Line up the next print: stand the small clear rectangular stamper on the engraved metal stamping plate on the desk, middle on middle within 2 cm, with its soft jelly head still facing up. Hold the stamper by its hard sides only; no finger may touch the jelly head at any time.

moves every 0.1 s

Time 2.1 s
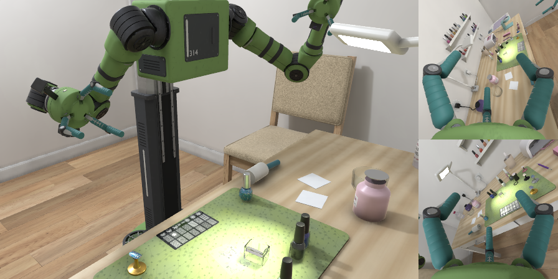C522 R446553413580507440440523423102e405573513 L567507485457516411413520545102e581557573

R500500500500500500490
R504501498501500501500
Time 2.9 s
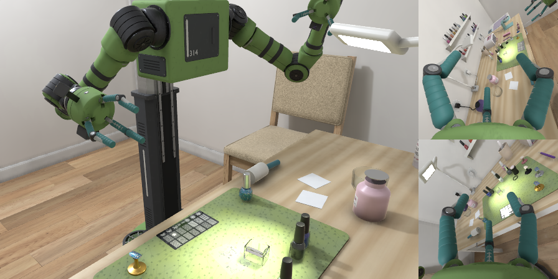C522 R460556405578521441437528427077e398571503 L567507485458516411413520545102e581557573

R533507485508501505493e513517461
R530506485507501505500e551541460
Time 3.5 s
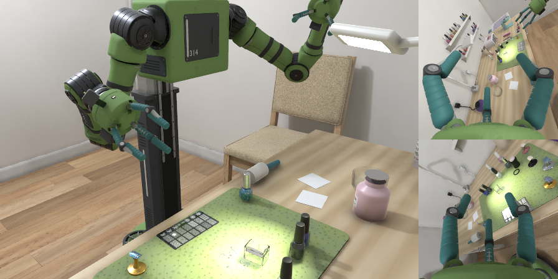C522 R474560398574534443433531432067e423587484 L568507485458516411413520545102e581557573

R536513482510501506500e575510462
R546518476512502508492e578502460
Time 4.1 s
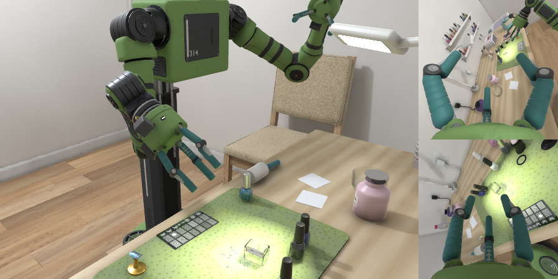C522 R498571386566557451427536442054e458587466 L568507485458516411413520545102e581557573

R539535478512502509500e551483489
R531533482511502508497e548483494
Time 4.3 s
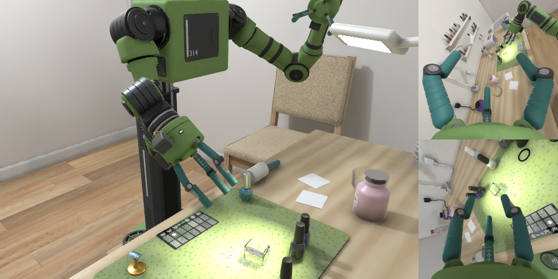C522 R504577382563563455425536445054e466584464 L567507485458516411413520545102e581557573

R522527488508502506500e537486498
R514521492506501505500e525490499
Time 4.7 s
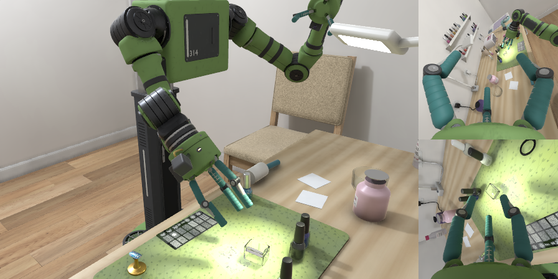C522 R509583379559569459422536448051e477580463 L567507485458516411413520545102e581557573

R501502499
hold
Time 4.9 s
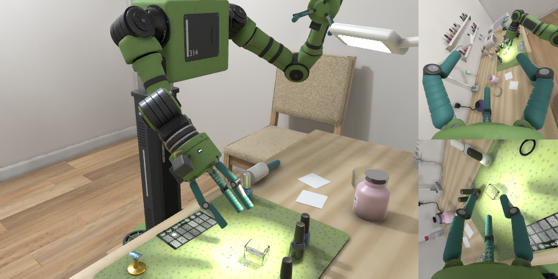C522 R509584379559569459422536448051e477580463 L567507485458516411413520545102e581557573

hold
R503504497
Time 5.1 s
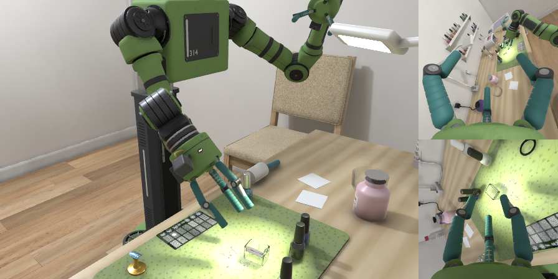C522 R509584379559569459422536449051e477580463 L567507485457516411413520545102e581557573

R506508494500499500500e507497500
R511514490500498500500e513494499
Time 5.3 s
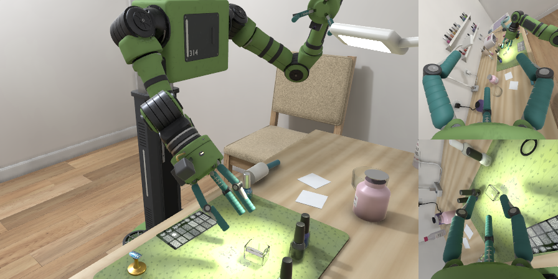C522 R510585378559569459422536448051e477579463 L567507485457516411413520545102e581557573

R515518487500497499500e517490498
R518520487e517489498
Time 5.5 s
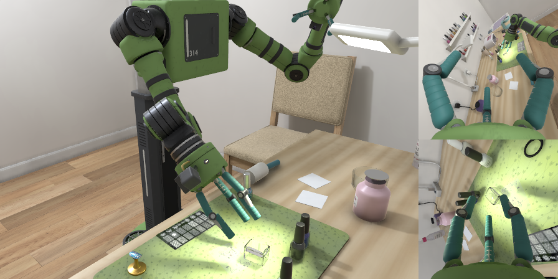C522 R513588376560569460424536447051e480578462 L567507485457516411413520545102e581557573

R517520487500498500500e513491497
R516518489
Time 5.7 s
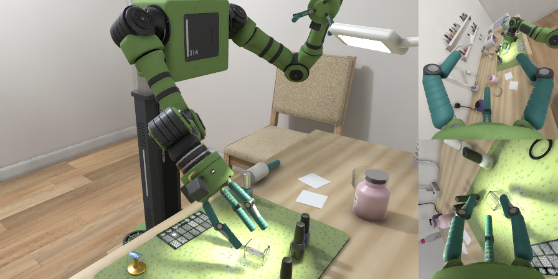C522 R516591373561569461424537446051e483576462 L567507485458516411413520545102e581557573

R514516490
R512513492
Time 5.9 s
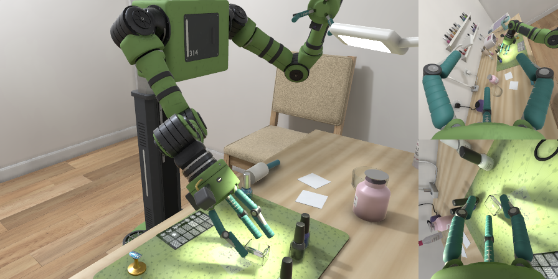C522 R518594372561569462424536446051e484575461 L567507485458516411413520545102e581557573

R509511493
R507508495
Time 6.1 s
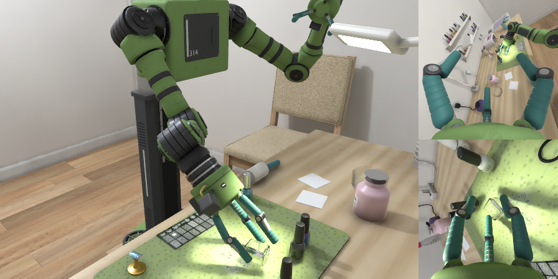C522 R519596371561569462424536446051e484575460 L567507485458516411413520545102e581557573

R505505497
R503503498
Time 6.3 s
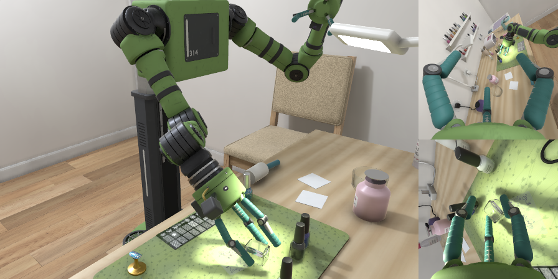C522 R520597370561569461424536446051e484575460 L567507485458516411413520545102e581557573

R502502499
hold
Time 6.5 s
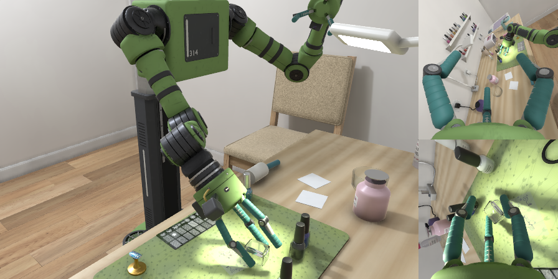C522 R520597370561569461424536446051e484575460 L567507485457516411413520545102e581557573

hold
hold
R500500500500500500478
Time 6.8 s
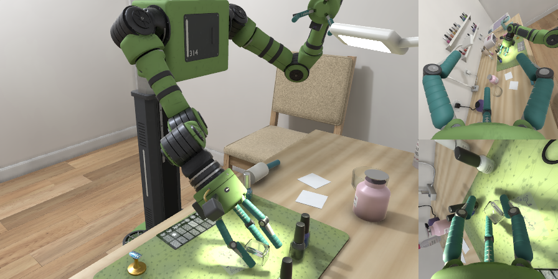C522 R521597370561569461424536446051e484575460 L567507485457516411413520545102e581557573

hold
hold
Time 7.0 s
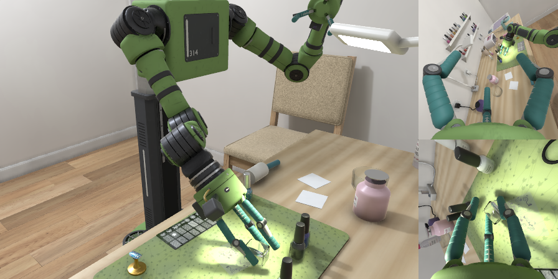C522 R521597370561569461424536446035e484575460 L567507485457516411413520545102e581557573

hold
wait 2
R500498500500500500494
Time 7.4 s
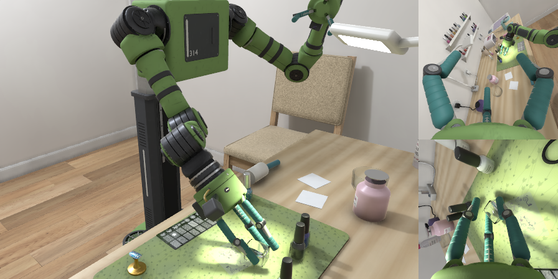C522 R521597370561569461424536446034e484575460 L567507485457516411413520545102e581557573

R500495500
R499489501
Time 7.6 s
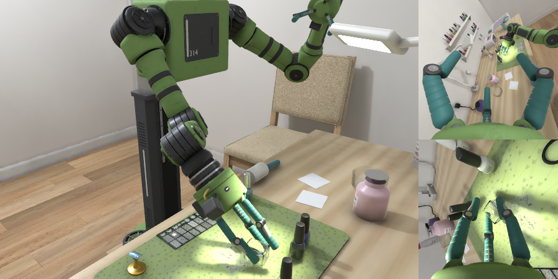C522 R521596370561569461424536446034e484575460 L567507485457516411413520545102e581557573

R497483502
R495482504
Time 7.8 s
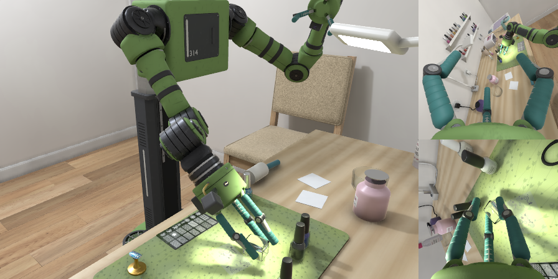C522 R520594370561569461424536446034e485574460 L567507485457516411413520545102e581557573

R494484504
R495490504
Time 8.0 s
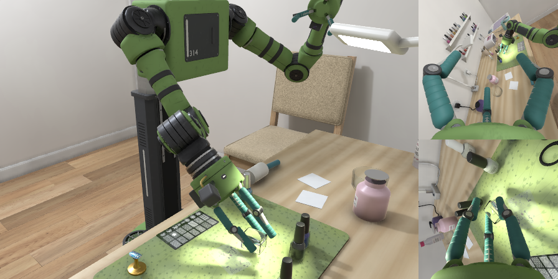C522 R519591371561569461424536446034e485574460 L567507485457516411413520545102e581557573

hold
hold
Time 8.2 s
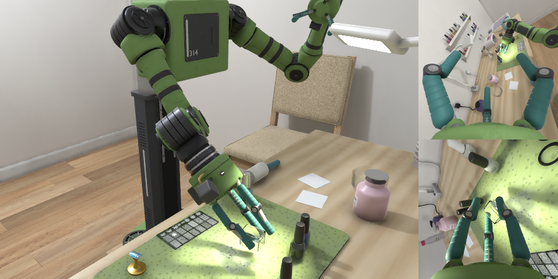C522 R519590371561569461424536446034e485574460 L567507485457516411413520545102e581557573

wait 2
R500499499e512492502
Re526483503
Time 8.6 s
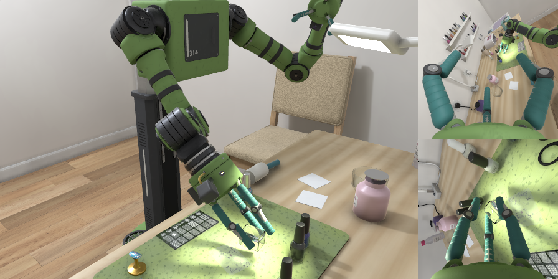C522 R518590371561569461424536446034e485574460 L567507485457516411413520545102e581557573

Re537474504
R500500501500500500500e539469504
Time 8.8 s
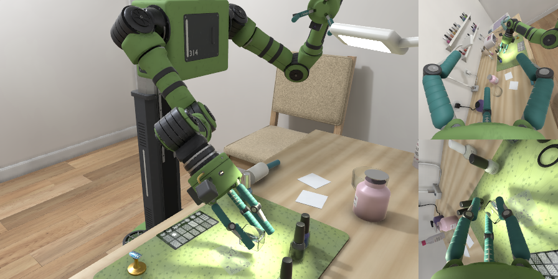C522 R518590371561569461424536446034e491570460 L567507485458516411413520545102e581557573

Re537465502
Re534462500
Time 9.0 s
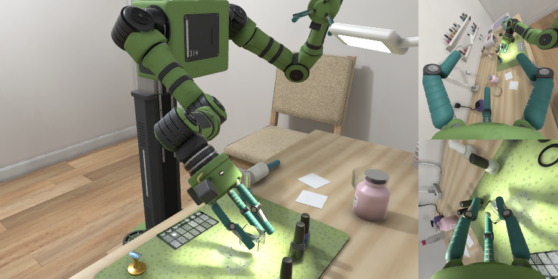C522 R518590371561569461425537446034e497565461 L568507485458516411413520545102e581557573

R500500500e531460498
Re528459496
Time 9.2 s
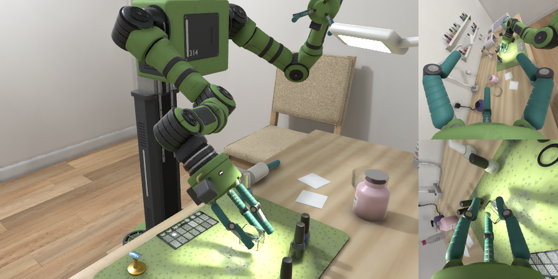C522 R518590371562569461425537446034e503558460 L567507485458516411413520545102e581557573

Re525457494
Re521456492
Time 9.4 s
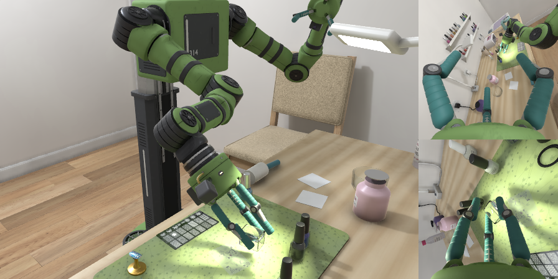C522 R518590371561569461424537446034e507552459 L567507485458516411413520545102e581557573

Re518455491
Re514454489
